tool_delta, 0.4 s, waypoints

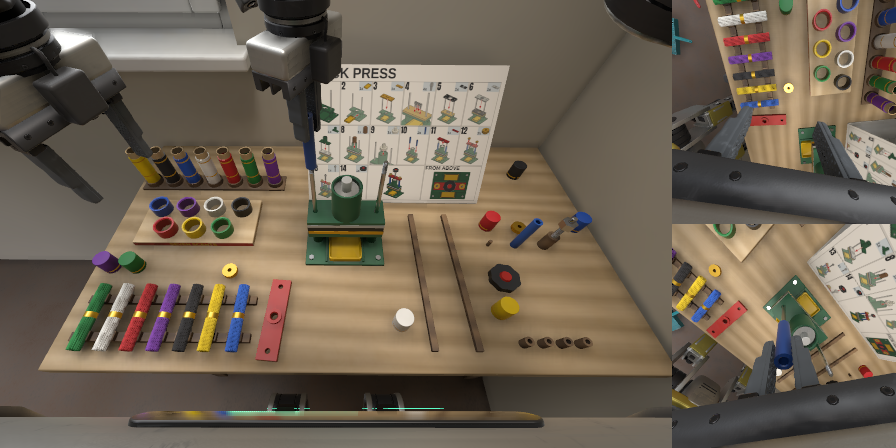R -40 234 329, 0 100 0, 50 0 86, 18. L -261 226 239, 0 100 0, 34 0 94, 69. Base. Head 0 55. Camera 537, 0 82 57, 100 0 0

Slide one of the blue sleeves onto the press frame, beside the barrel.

R500500555500500500494 L500500500
